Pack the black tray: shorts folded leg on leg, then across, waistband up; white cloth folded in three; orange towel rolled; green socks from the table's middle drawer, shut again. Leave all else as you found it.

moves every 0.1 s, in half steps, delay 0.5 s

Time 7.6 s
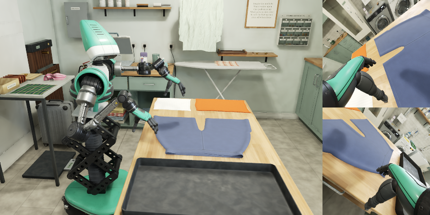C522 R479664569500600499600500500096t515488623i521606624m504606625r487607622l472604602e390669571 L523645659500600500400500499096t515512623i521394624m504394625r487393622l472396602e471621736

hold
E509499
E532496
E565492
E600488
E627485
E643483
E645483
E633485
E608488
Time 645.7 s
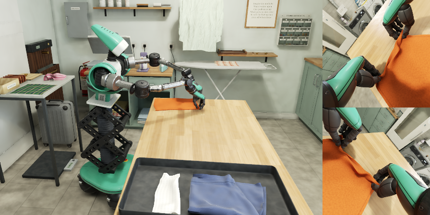C522 R568685704496600499597504524001t519541622i524557626m505556625r487553622l473553610e470637663 L570684748497600502413496550000t515459625i521449626m504449625r487453622l472451609e488619813

R502482494500500496500 L502476504498500498500
R502484494502502492500 L502476506496500494500
R500486492502502488500i495480492m501491496 L502476504494498488500
R500488492504502486500 L500476506494496486500
R498488490504502486500l500499500 L500476506494496486500
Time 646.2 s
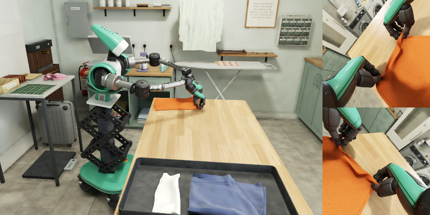C522 R569683704496600499597504524000t519541623i524557626m504555625r487552622l472552610e470636663 L571681748497600502413496550000t514459625i521449626m504449625r487453622l472451609e488619813

R500488490504502486500i501478491 L500476506494498488500
R500492490502502488500r500498499 L500480506494498490500
R498496492502502490500m500491496 L500484506496498492500
R498498496r500498500 L498490504e496486506
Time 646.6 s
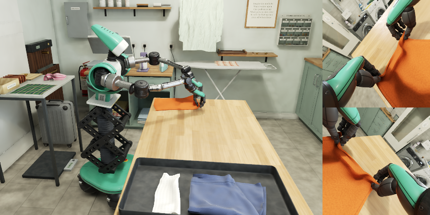C522 R569680703502600500597498524000t519542623i521558626m504554625r487551622l472552610e469637661 L572677748502600499413503549000t515459625i521449626m504449625r487453622l472451609e487617815

Rt495527486 L500494502498500498500e498490502
Rr500498500l500499500 Le498496502
hold
hold
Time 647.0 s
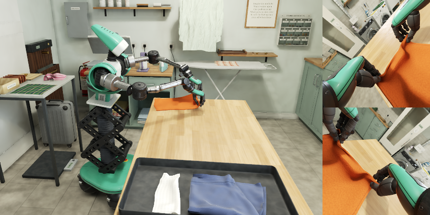C522 R569678702512599503597488523000t525542623i527558627m505553625r487550622l472551610e466638654 L572673749511599494412512547000t515459625i521449626m504449625r487453622l472451609e485615821

R500500498500500498500
R502500496 L502500502500500498500
R506500494500500498500 L506502498500500496500
R512500492502500496500 L512506492498498494500
R518500489502500492500 L518508485496498492500
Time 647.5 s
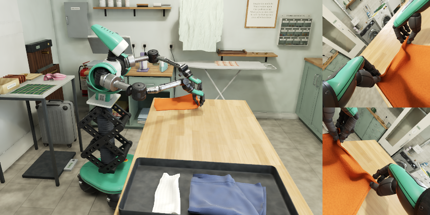C522 R569678702513599503597487522000t525542623i527558627m504552625r487548622l472550610e466638654 L572672748512599493413513547000t515459625i521449626m504449625r487453622l472451609e485614821

R522502487502500490500 L519508483496498492500
R524502487502500490500 L521508481496500492500
R524502487504500490500 L521506481496500490500
R524500485504502488500m500493496 L521506479496498490500
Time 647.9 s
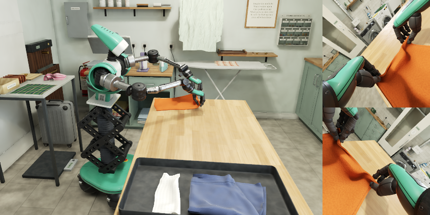C522 R570678701514599503596486523000t525542623i527558627m504552625r487548622l472550610e466639654 L573672748513599493413515546000t515459625i521449626m504449625r487453622l472451609e485614821

R524502485502502488500 L521506481496498490500
R523502483502502490500 L521506481496498490500
R523502483502500490500 L523504481494498490500
R523502481502502490500 L523504481494498492500
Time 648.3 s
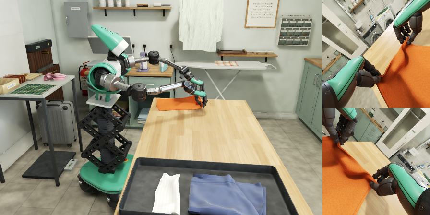C522 R576678698521598505595478522000t525542623i527558627m504552625r487548622l472550610e466640655 L578674744519598490413522545000t515459625i521449626m504449625r487453622l472451609e486617816

R521502483502502492500 L521502483496498492500
R518500485502502494500 L518502487498498492500
R512500490502500494500 L512502492
hold
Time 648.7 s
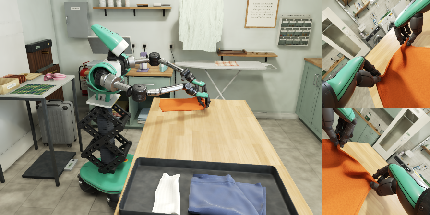C522 R580679696527596506594472521000t525542623i527558627m504552625r487548622l472550610e466641656 L582675741525596488414528543000t515459625i521449626m504449625r487453622l472451609e487618813

hold
hold
L504500500498500498500
R498500502500500498500 L512502498498500496500
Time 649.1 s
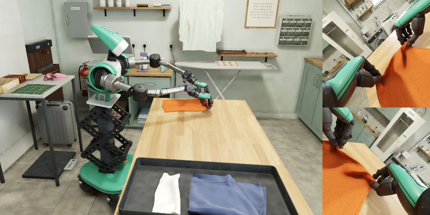C522 R585679692533594507592467520000t525543623i527558627m504552625r487548622l472550610e467642657 L587676737530594486415533541000t515459625i521449626m504449625r487453622l472451609e489621808

Re498496494 L518504497498500496500
R498500502500500498500 L522504497498500494500
R500498502500500496500 L524504497498500494500
R498500502502500496500 L524502495498500494500
L520502497498500494500
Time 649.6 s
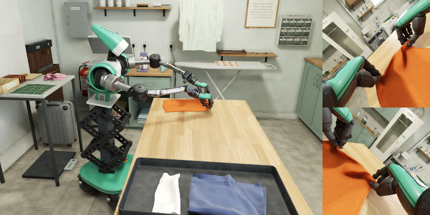C522 R585679692533594507592466520000t525543623i527558627m504552625r487548622l472550610e466642657 L587676737531594485415534541000t515459625i521449626m504449625r487453622l472451609e489622807

R498500500 L514502498
R500500502500500498500
L502498500498500498500
hold
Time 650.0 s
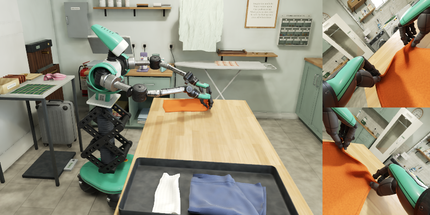C522 R585679692535593507591464520000t525543623i527558627m504552625r487548622l472550610e466642656 L591677736534593484417537541000t515459625i521449626m504449625r487453622l472451609e489624804

hold
hold
R498492500500500498500 L498490500500500498500
R498484498502500494500 L496478500498500496500e500482510
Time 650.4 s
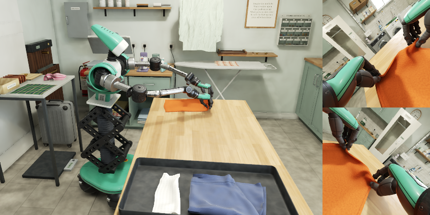C522 R585680693536593508591463519000t525543623i527558627m504552625r487548622l472550610e466642656 L595677736536592483418540540000t515459625i521449626m504449625r487453622l472451609e489626801

R496476498502500490500 L490466500498500494500
R494476498502500488500 L486464502498500494500
R494482500504500486500 L482474503496500492500
R494490500504500486500 L480486505494500490500
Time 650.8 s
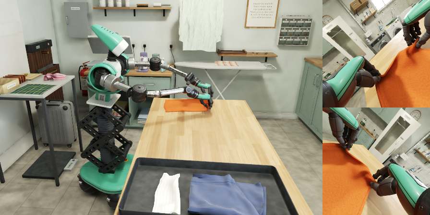C522 R585680693537593508591463519000t525543623i527558627m504552625r487548622l472550610e466642656 L595677736537591482418541540000t515459625i521449626m504449625r487453622l472451609e489626802

R490498502504500488500 L472496505494500490500
R484500502504502486500 L466498507494498488500
R478502503504502486500 L460500507494498486500e486530552
R476502503504502486500 L458500507494498486500e483532549
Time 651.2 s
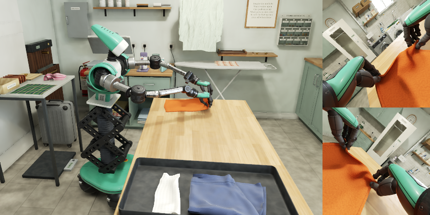C522 R584675692543590509588456519000t525543622i527558627m504552625r487548622l472550610e463643652 L593671736540590481420545539000t515459624i521449626m504449625r487453622l472451609e489622807

R478500503502502488500 L460500505494500488500
R480504503502502488500 L464504505496500490500
R482506505502500490500 L466510505496498490500
R482510505502500490500 L468516505496498490500
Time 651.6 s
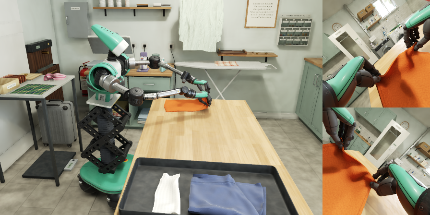C522 R583674693550586510584449517000t525543622i527558627m504552625r487548622l472550610e461646649 L588670737546586478422551537000t514458624i521449626m504449625r487453622l472451609e487626815

R482510505502502490500e482526495 L468522505496498492500
R482514505502502490500e482528497 L468522503496500492500
R486512504502500492500t495526487e482528501 L470524505496500492500
R488514502502500492500e482530505 L472526503496500492500
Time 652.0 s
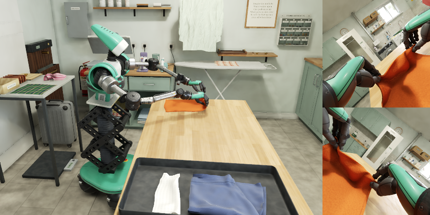C522 R578674693558581511579441515000t525543622i527558627m504552625r487548622l472550610e456653646 L581670738554581475427559534000t514458624i521449626m504449625r487453622l472451609e484632824

R488512504502500492500 L476528503498498494500
R488514504502500494500 L480530503498500494500
R492510504502500496500 L484524502
R496508502 L490518502498500498500
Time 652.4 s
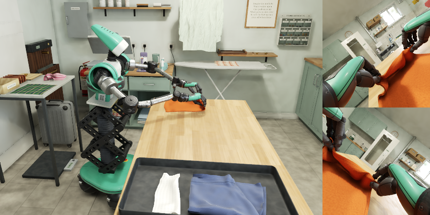C522 R575676694564576511575436514000t525543622i527558627m504552625r487548622l472550610e452658645 L574673739559577474430564531000t514458624i521449626m504449625r487453622l472451609e481640828

R498504502500500498500 L494510500
hold
R500500500
hold
